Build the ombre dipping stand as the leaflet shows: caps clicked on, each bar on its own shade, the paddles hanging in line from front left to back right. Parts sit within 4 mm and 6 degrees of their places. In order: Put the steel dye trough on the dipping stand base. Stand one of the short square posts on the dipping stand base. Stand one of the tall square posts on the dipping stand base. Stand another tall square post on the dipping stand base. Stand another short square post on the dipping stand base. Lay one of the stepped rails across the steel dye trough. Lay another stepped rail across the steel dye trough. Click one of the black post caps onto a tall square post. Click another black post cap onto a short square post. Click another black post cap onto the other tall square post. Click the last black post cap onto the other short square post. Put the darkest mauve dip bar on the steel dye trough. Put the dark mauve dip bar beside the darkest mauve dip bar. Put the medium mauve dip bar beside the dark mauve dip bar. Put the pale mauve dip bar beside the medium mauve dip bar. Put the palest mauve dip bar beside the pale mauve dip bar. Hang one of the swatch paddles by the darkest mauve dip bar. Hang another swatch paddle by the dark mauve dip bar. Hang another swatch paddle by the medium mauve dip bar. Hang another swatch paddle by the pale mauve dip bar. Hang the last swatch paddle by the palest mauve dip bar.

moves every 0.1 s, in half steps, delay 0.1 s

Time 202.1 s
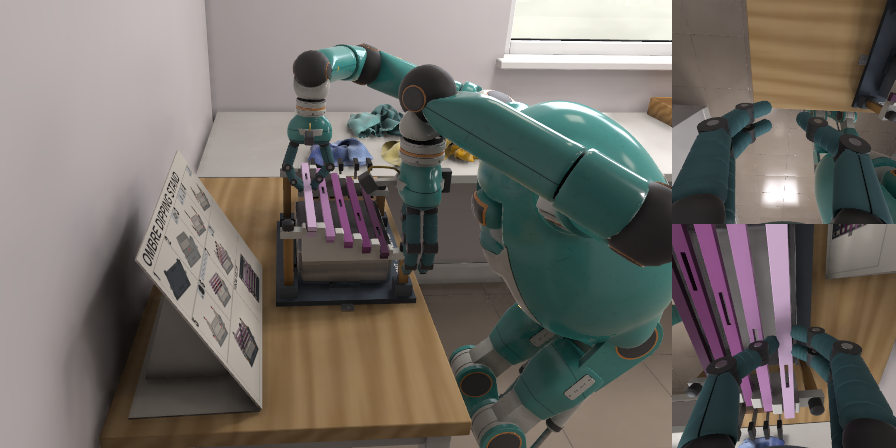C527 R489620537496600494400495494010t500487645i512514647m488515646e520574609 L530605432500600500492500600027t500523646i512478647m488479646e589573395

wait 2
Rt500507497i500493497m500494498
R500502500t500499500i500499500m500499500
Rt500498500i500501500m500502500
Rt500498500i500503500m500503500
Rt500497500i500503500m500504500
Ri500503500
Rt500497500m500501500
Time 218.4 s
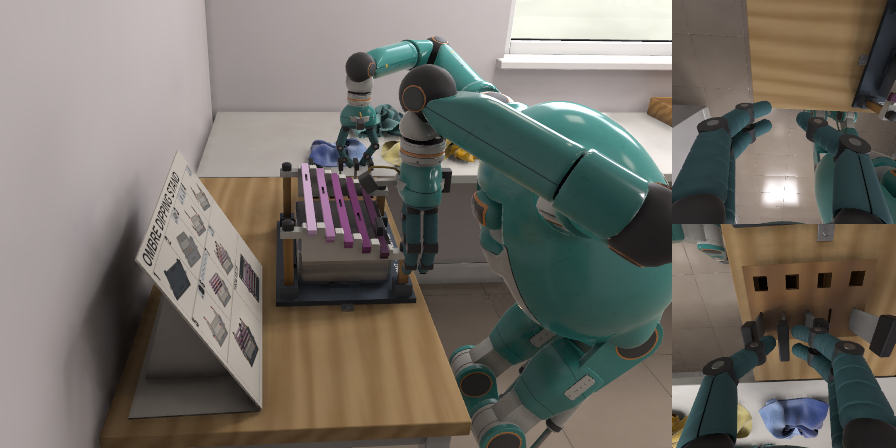C527 R517633608498600499400498493016t500482646i512516647m488516647e570577662 L530605432500600500492500600027t500523646i512478647m488479646e589574395

Rt500506500i500495500m500494500
Rt500503500i500495500m500494500
Rt500504498i500497499m500496498
Rt500510495i500493497m500492496
Rt500516492i500489495m500488494
Rt500517492i500488495
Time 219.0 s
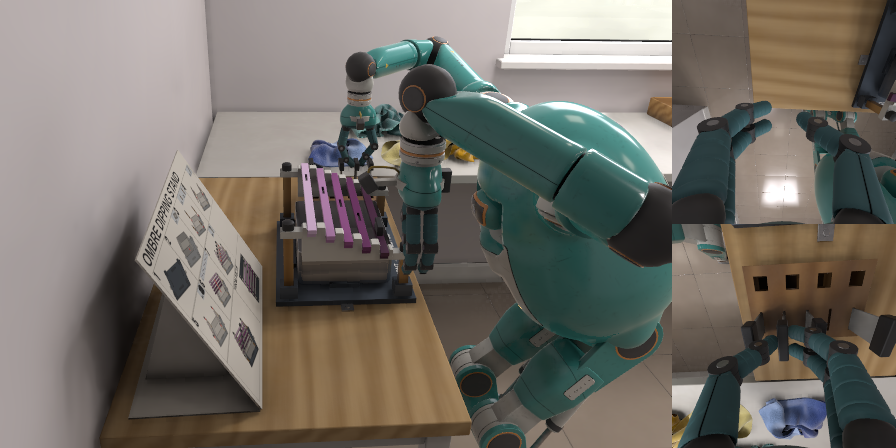C527 R517633608498600498400498493008t500486646i512512647m488511647e570577662 L530605432500600500492500600027t500523646i512478647m488479646e589574395

Rm500487495
hold
Ri500488495
hold
hold
R500484500
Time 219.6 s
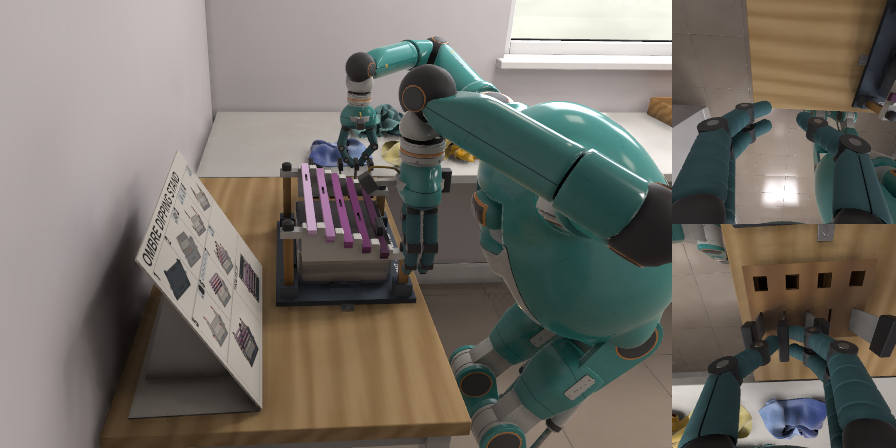C527 R517633608498600498400498493006t500487645i512511647m488511647e570577662 L530605432500600500492500600027t500523646i512478647m488479646e589574395

R500462500
R501436498
R500418491
R500412473503500499500e467478481
R497416452504500500500
